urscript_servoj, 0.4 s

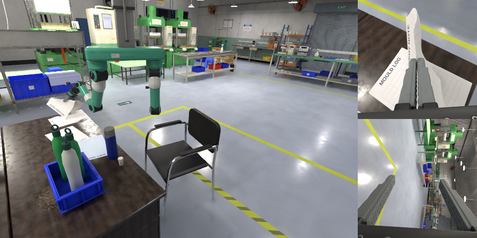R joints 16 -13 141 1 -51 97, 394 -307 941, 94 -25 -22, 17 -19 97, 80. L joints 31 18 116 159 87 19, 373 520 880, 40 65 -64, 85 -53 0, 2. Torso joints 180. Base. Camera -1415 154 1474, 84 -34 -43, -36 -93 4
servoj([0.2719, -0.2204, 2.4660, 0.0107, -0.8932, 1.6980]) # right
rq_move(0) # right
servoj([0.5339, 0.3127, 2.0173, 2.7761, 1.5179, 0.3383]) # left
rq_move(249) # left
set_torso([0.180])
set_base([0.000, 0.000, 0.0000])

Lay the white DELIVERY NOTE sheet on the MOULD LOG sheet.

servoj([0.2735, -0.2206, 2.4663, 0.0137, -0.8934, 1.6954]) # right
servoj([0.5294, 0.1887, 1.8184, 2.7672, 1.2093, 0.4483]) # left
rq_move(236) # left
set_base([0.000, 0.000, -0.0002])
